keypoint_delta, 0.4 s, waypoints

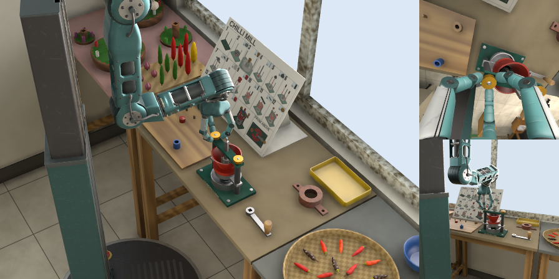R 19 1426 1560, 6 100 -8, 34 -9 -94, 29, tips 0 -23 152, 20 11 152, -20 11 152. Base. Camera 1590, 0 68 73, 100 0 0

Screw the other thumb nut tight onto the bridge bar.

R501500501512498483486502514t500507497i490494496m510495496 B500500500
